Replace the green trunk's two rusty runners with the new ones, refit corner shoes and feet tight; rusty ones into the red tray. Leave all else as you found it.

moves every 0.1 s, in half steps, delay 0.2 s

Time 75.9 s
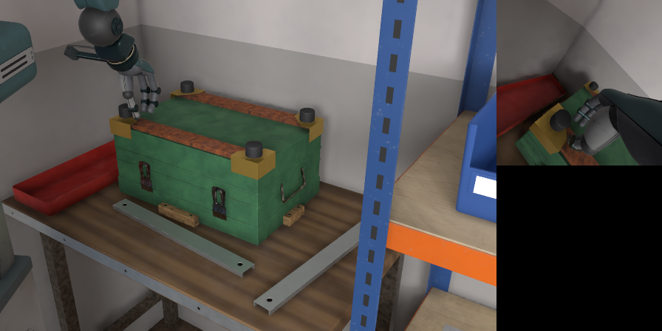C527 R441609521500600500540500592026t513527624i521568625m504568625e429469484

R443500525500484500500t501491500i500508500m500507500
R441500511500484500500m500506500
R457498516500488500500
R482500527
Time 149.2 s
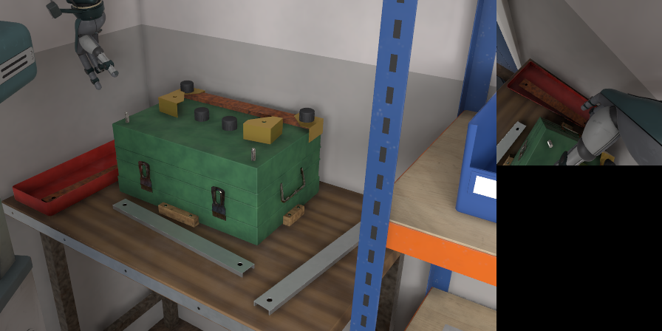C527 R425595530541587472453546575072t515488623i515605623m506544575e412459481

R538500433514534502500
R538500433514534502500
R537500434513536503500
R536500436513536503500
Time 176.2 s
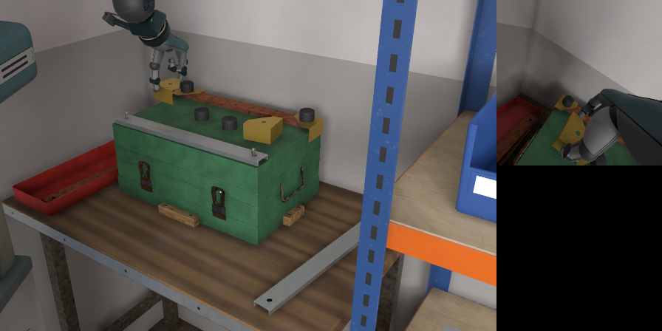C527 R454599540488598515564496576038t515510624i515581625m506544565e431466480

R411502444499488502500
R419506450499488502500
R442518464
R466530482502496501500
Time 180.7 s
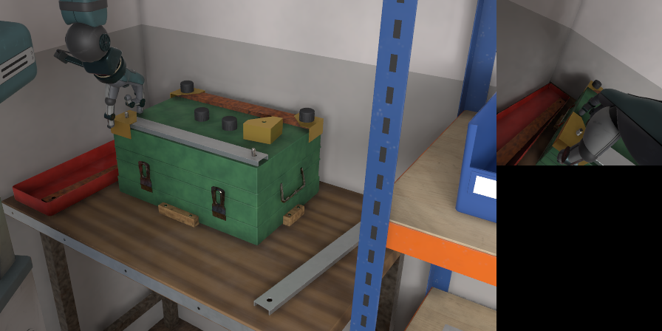C527 R434613527486598514556496583050t515503624i515590626m506544573e426476489

R500460500
R501448498
R507448495498500499500
R528456492498500493500
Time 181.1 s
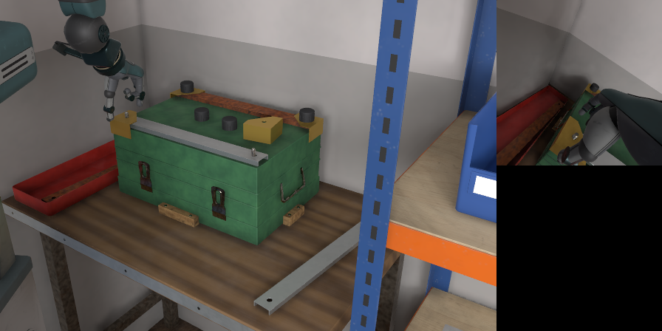C527 R434607527486598514556496583049t515503624i515590626m506544574e425469485

R551470486496498489500
R576484478494498485500
R593496471493498481500
R602502468492498478500
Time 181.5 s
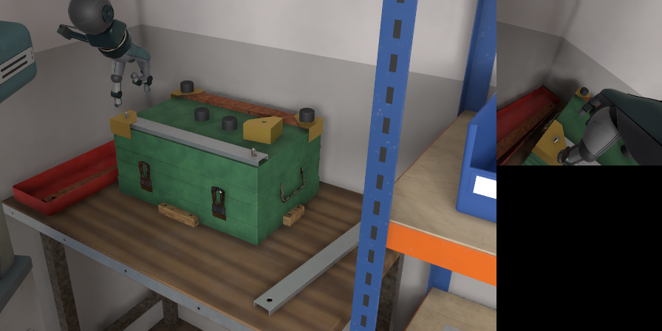C527 R443600524493599511555494583050t515503624i515590626m506544574e428463479

R605502468491496477500
R605502468490496478500
R604502467488496480500
R604502467487496478500
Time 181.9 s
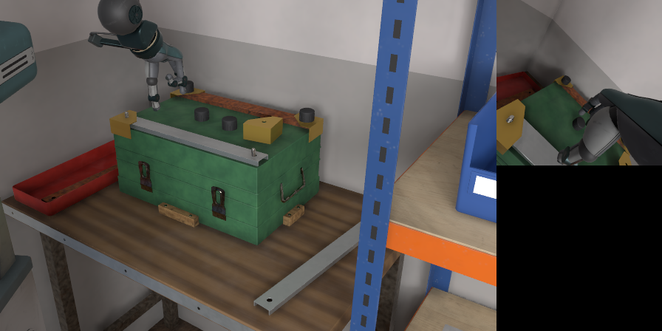C527 R465600518508600505552491585050t515503624i515590626m506544574e439464474

R604502467487494478500
R604502467487494478500
R604502467485494480500
R602502468484492481500
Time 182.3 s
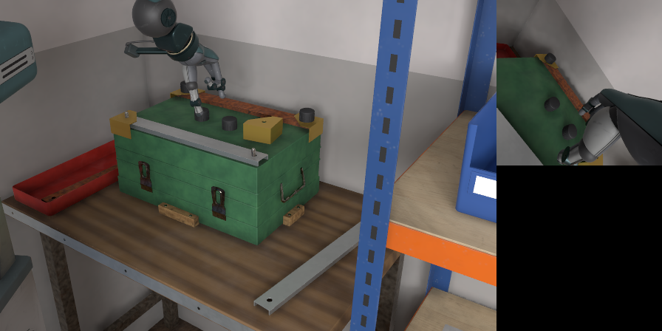C527 R486601511523597496548492588050t515503624i515590626m506544574e448466469

R597502469484492481500
R579502475487494484500
R556502480491496489500
R529500488
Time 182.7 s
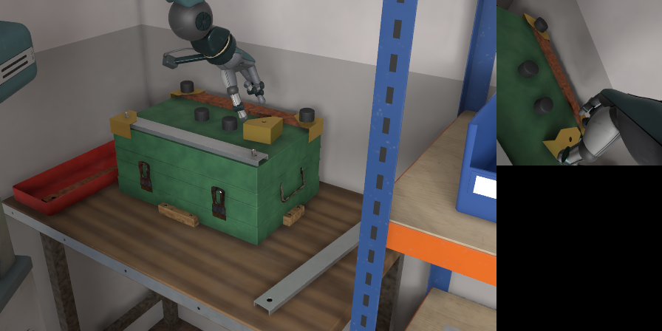C527 R506601505535593488542496591050t515503624i515590626m506544574e455470464

R509500495
hold
hold
hold
hold
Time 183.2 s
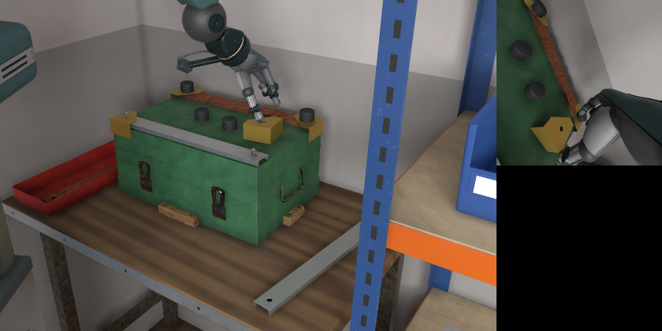C527 R510601504538592486541497591050t515503624i515590626m506544574e456470463

hold
R503516500
R503530500502502501500
R503532500
R501526498
R500514500
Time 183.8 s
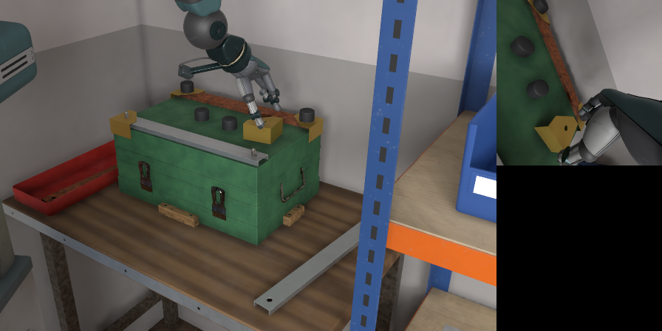C527 R510606504537592486542497590050t515503624i515590626m506544574e458474464

R500506500
hold
hold
Rt500506500i500495500
Rt500502500i500499500
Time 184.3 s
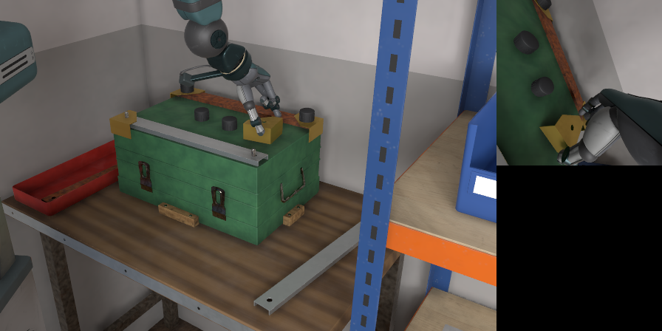C527 R511608504537592486542496590050t515503624i515590626m506544574e459476465

Rt501506500i501495500m500500498
Rt500504500i500496500m500499500
Rt500504500m500500501
Rt500504500i500496500m500500501
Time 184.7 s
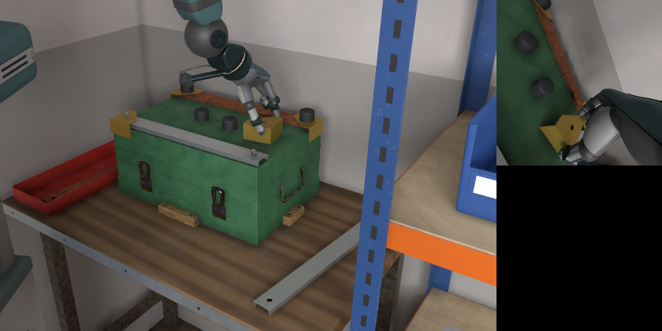C527 R511608504537592486542496590042t515508624i515585626m506544573e459476465

Rt500504500i500496500
Rt500499500i501500500
Rt500503500i500496500m500500499
Rt500505500i500495500m500500497
Rt500506500i500494500
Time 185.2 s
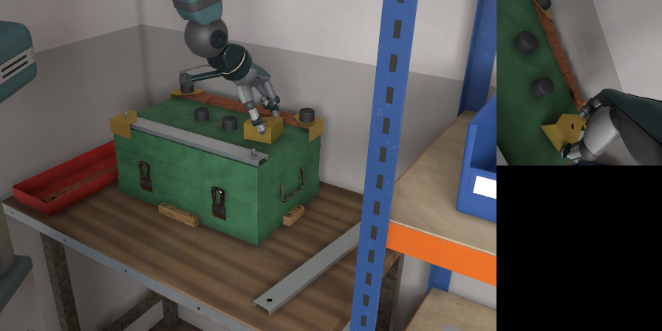C527 R511608504537592486542496590039t515509624i515583626m506544574e459476465

Rt501506500m500500497
Rt501506500m500500497
Rm500500497
Rm500500497
R500498500
R500486500m500500497
R500472500
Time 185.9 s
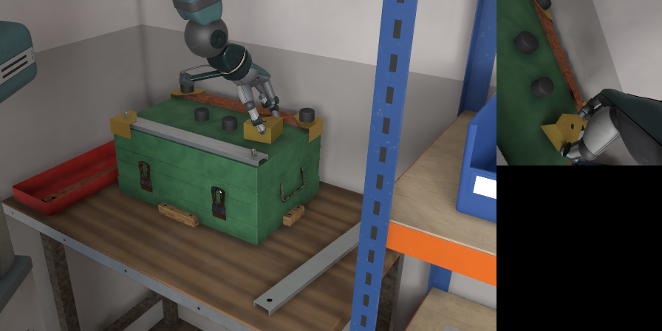C527 R511608504537592486542496590037t515511625i515582626m506544568e459476465

R498464499
R498464493500502500500
R495470478500504503500
R492476457500508503500
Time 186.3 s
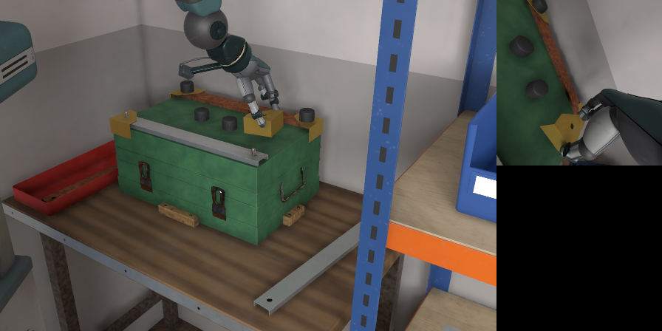C527 R510602503537592486542496590037t516511625i515582626m506544565e457470463

R485488430502512501500
R481496411502516501500
R482502404500516503500
R484506413499516502500
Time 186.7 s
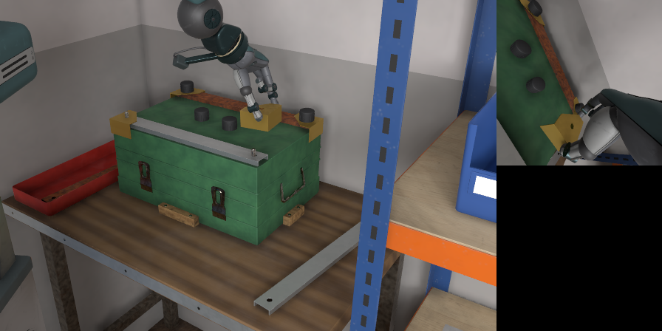C527 R508598493535592485549496587037t516511625i515582626m506544565e457465457

R491518440500512500500
R497532466
R500538484t499506499m500501500
R501534496
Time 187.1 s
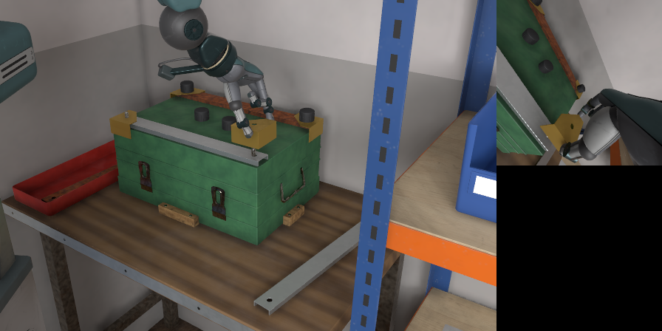C527 R505601478533593482557496582037t516511625i515582626m506544565e460466453

R498520499
R500506500
hold
hold
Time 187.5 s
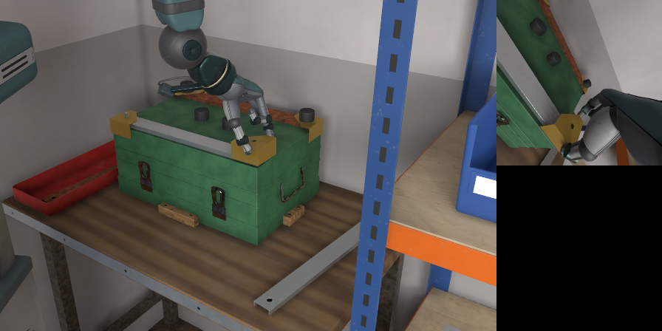C527 R505607477533593481557496582038t515511624i515582626m506545565e463470454

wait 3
R498506499
R497512497502502501500
R498512499
R499508502500500500500
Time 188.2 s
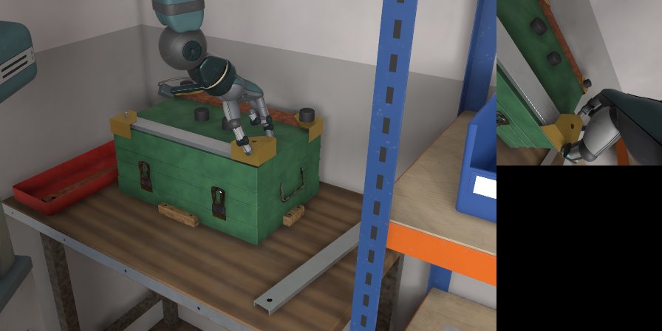C527 R505607477533593481557496582038t515511624i515582626m506545565e463471454

R499506502
R499506502
R500504500
R500504500
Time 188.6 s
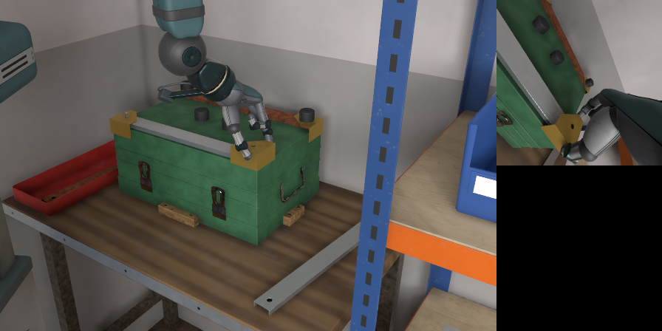C527 R505609477532593482557496582038t515511624i515582626m506545565e464473455

R500504500
R500504500
hold
hold
